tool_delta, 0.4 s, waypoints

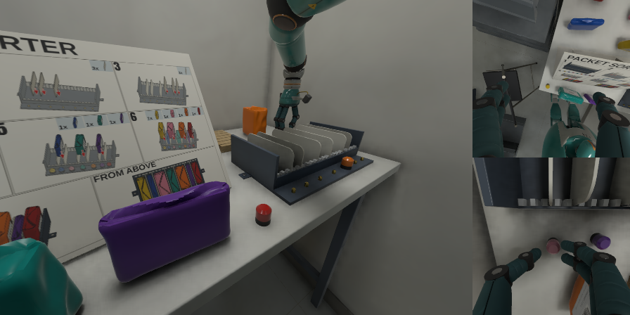R 201 152 624, 1 100 0, -82 0 -57, 30, tips 0 -24 145, 12 23 146, -12 23 147. L -404 -157 74, 0 100 0, 71 0 71, 126, tips 0 75 145, 12 -74 147, -12 -74 147. Base. Head -45 24. Camera 200, 0 41 91, 100 0 0

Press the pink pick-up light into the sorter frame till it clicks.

R500500517500500500499t500500500i500500500m500500500 L500500500 B500500500
